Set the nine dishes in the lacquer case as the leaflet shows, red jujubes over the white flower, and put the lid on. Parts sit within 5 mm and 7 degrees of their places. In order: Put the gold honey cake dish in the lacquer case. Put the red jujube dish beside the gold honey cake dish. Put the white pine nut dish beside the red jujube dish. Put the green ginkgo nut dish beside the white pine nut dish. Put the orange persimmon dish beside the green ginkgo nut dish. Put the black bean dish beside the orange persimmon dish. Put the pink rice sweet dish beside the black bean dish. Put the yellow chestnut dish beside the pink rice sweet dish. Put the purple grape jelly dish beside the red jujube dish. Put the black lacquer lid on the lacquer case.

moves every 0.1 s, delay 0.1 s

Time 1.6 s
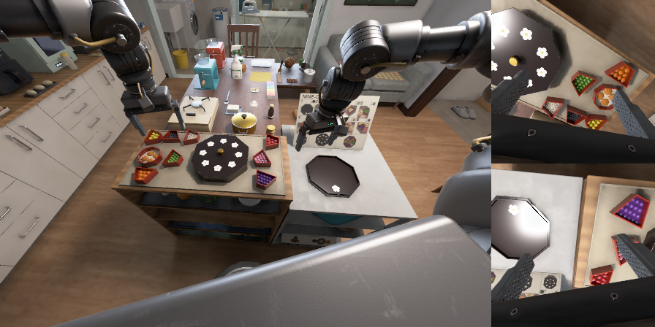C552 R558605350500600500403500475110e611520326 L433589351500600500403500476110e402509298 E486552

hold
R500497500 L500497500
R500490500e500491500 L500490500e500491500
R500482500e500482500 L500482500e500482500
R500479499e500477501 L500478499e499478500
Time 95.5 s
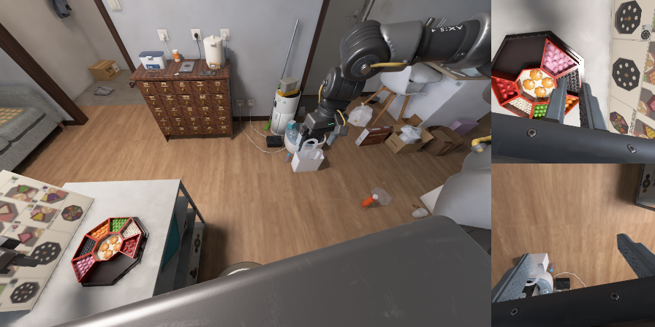C552 R558606349500600499403500476110e613520322 L335648265500600499404500527017e341555211 E486552

R499497494 B500500554
R498499500 B500500563
B500500571
R499501503 L500500501 B500500576
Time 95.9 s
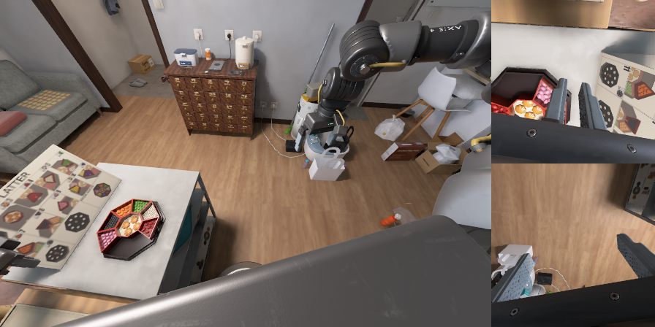C552 R557605350500600500403500476110e614520324 L335648266500600500404500527017e340555215 E486552

B500500580
B500500583
B500500582
B500500582
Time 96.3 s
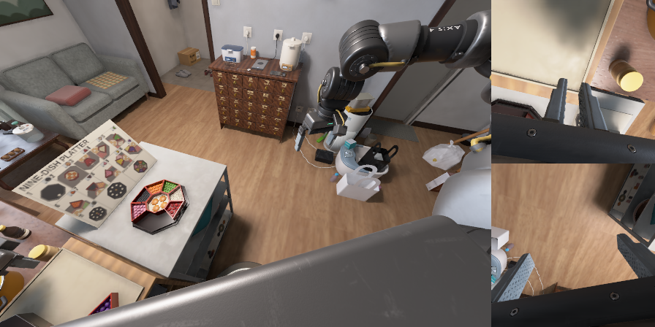C552 R557605350500600500403500476110e611520326 L335648265500600500404500527017e341555211 E486552

B500500577
B500500570
B500500564
B500500557
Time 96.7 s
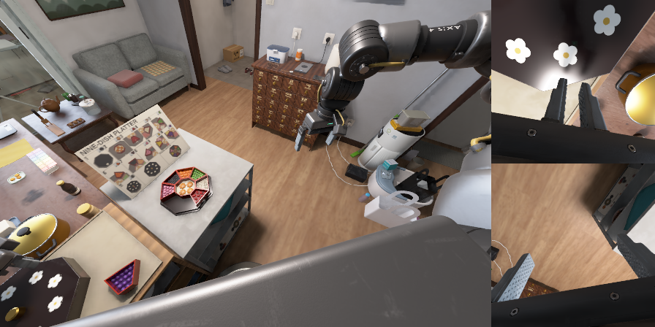C552 R557606350500600500403500476110e613520323 L335648265500600500404500527017e341555214 E486552

L500500500 B500500546
R501500500 L500500502 B499500535
B499500523
L502499501 B500500511
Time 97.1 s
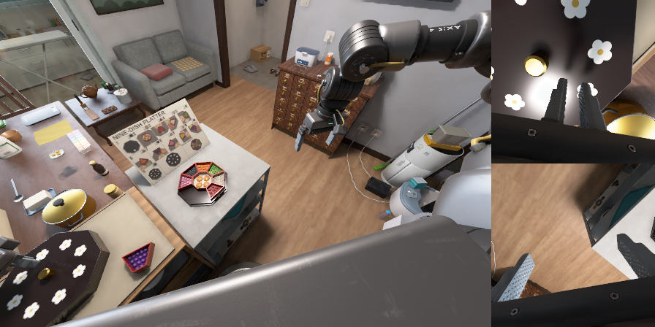C552 R558605350500600500403500476110e612520325 L335649266500600500404500527017e341555212 E486552

R503500499 L502499501
hold
hold
hold
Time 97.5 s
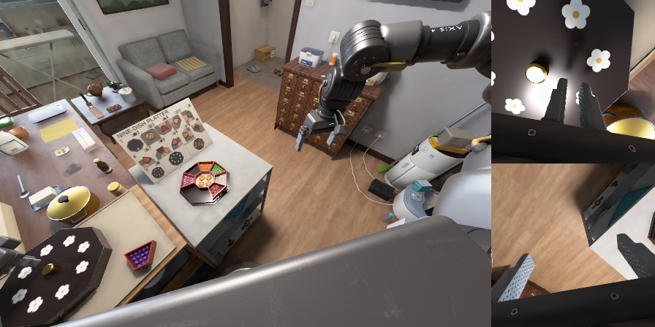C552 R558606350500600500403500476110e611520326 L335648266500600500404500527017e340555211 E486552

hold
E505500
E524501
E555502
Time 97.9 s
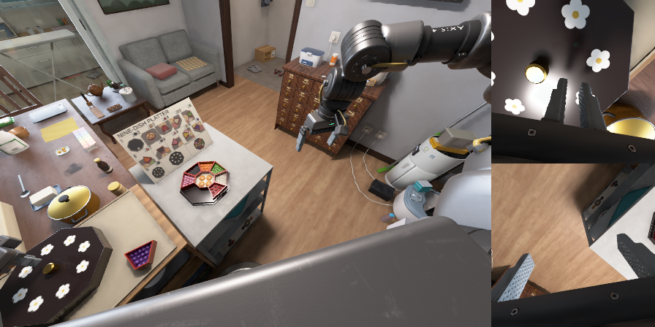C552 R559605349500600500403500476110e612520325 L335648267500600500404500528017e341555213 E487552

E590502
E620503
E637503
E640504
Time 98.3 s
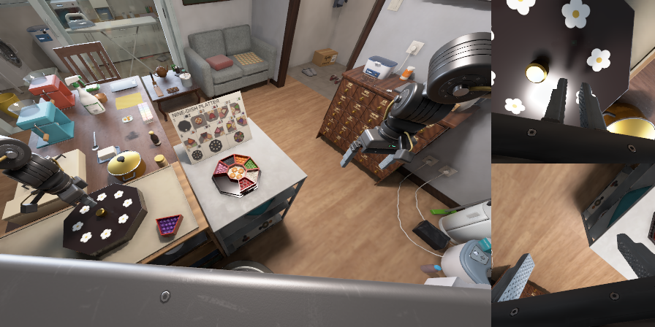C552 R597605320500600500401500513110e638520279 L359648324500600500420500561017e344555271 E508553

E627504
E600503
E564502
hold
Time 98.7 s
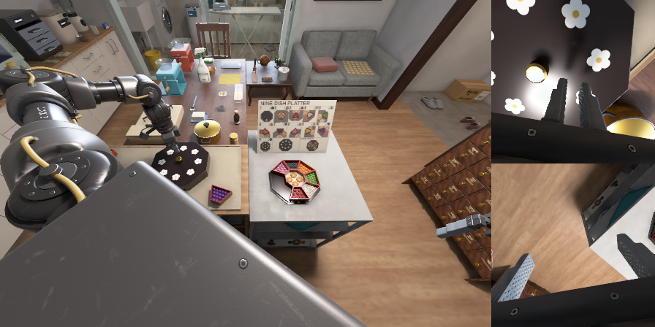C553 R627605266500600500417500556110e645520210 L416648377500600500457500590017e379554337 E535554

hold
hold
hold
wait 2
L490497501
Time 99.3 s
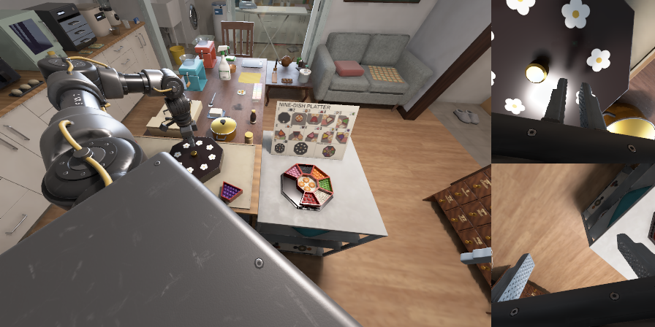C553 R630605252500600500424500565110e641520194 L434648386500600500467500594017e392554350 E541554

L477494502
L459493503
L445494504
L435497505500501500500
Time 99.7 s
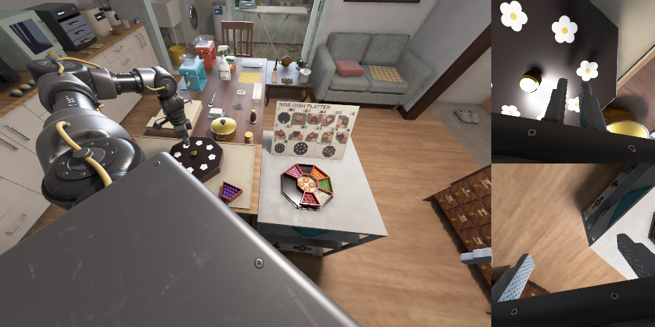C553 R630605252500600500424500565110e641520194 L425646387500600500467500595017e387554346 E541554

L434499505
L433499506
L433500506500501500500
L432501506
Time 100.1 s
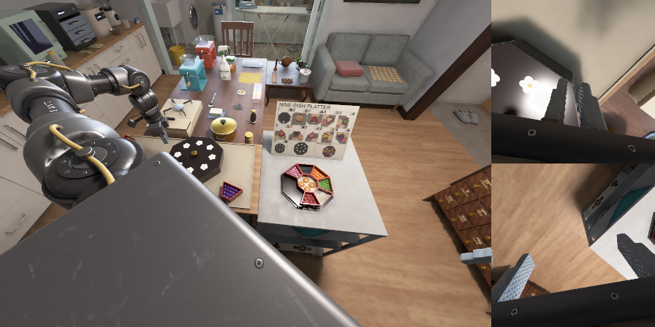C553 R630605252500600500424500565110e641520194 L399645389500600500468500595017e379553337 E541554

L432502505
L432503505501501501500
L432504505
L434506506
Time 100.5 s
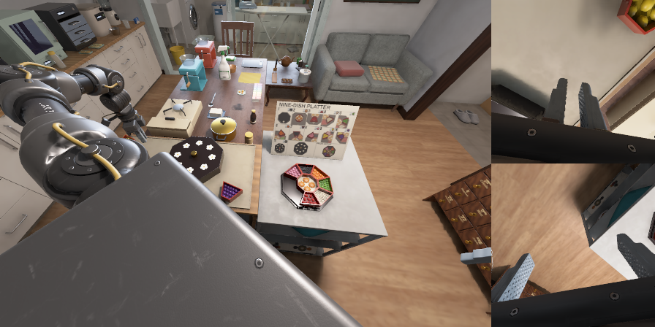C553 R630605252500600500424500565110e641520194 L372646391501600500469501595017e378552335 E541554

L439508506
L451508507
L465507505
L482505502500501501500
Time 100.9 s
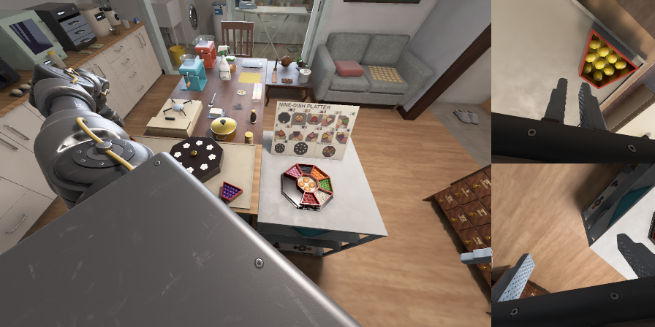C553 R630605252500600500424500565110e641520194 L347648392501600500470500595017e387559345 E541554

L493503500
L500501500
hold
hold
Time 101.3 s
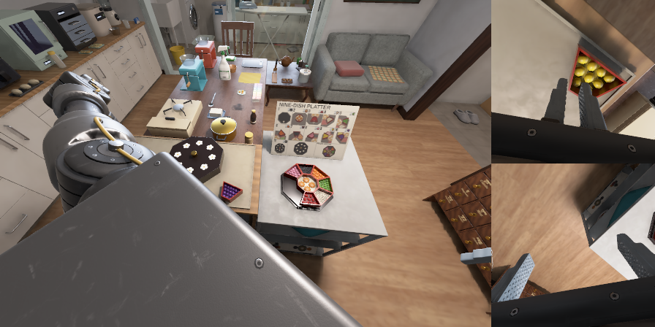C553 R630605252500600500424500565110e641520194 L342650393500600500471500596017e389563347 E541554

L501507500
L501513500
L501519500
L500521500e499507498
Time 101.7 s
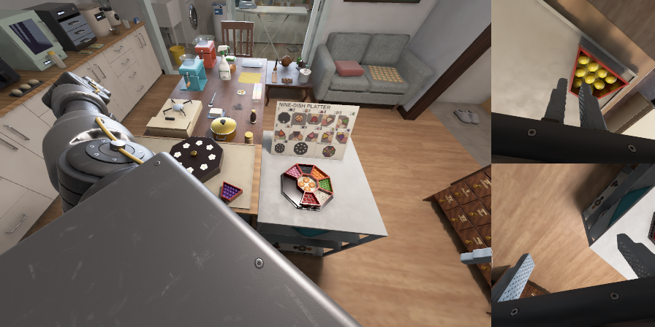C553 R630605252500600500424500565110e641520194 L342652393500600500471500596017e389563346 E541554

L500520500e499507498
L500515500500500500483
L500509499
hold
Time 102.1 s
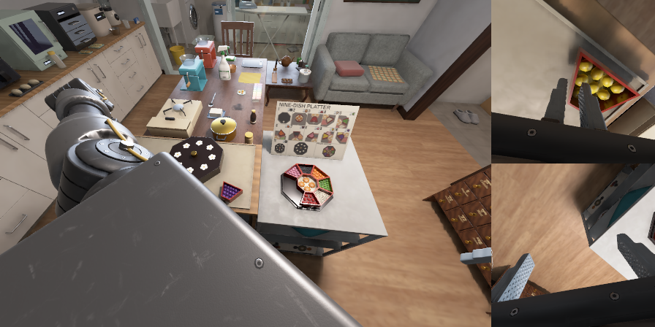C553 R630605252500600500424500565110e641520194 L343660393500600500471500596011e389567346 E541554

hold
hold
hold
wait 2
L500489501
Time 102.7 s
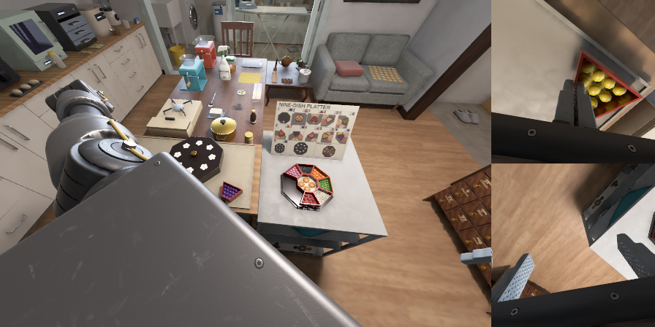C553 R630605252500600500424500565110e641520194 L342661393500600500471500596002e389567346 E541554

L501477501
L505467501
L514467500
L533474499
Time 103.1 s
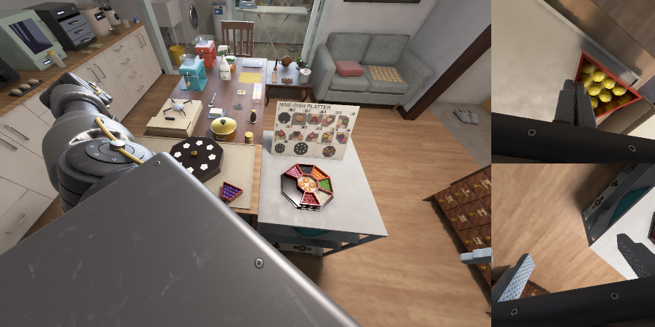C553 R630605252500600500424500565110e641520194 L343653393500600500471499596002e389562346 E541554

L552482499499500499500
L564485499
L567486500e481488479
L569487500
